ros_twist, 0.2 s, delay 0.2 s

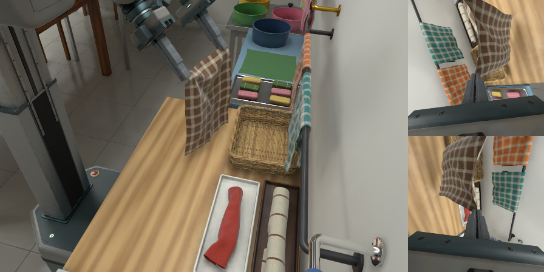R 543 -93 1173, 67 -22 -71, 67 -22 71, 2. L 605 102 1174, 67 -22 -71, -67 22 -71, 2. Base. Camera 766 -798 1616, -17 73 -67, 97 25 3

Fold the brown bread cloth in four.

right_twist: {linear: {x: -0.025, y: 0.008, z: -0.003}, angular: {x: 0.06, y: 0.08, z: -0.13}}
right_gripper: {position: 0.000}
left_twist: {linear: {x: -0.002, y: 0.001, z: 0.001}, angular: {x: 0.06, y: 0.07, z: -0.09}}
left_gripper: {position: 0.000}
cmd_vel: {linear: {x: 0.000, y: 0.000}, angular: {z: 0.00}}
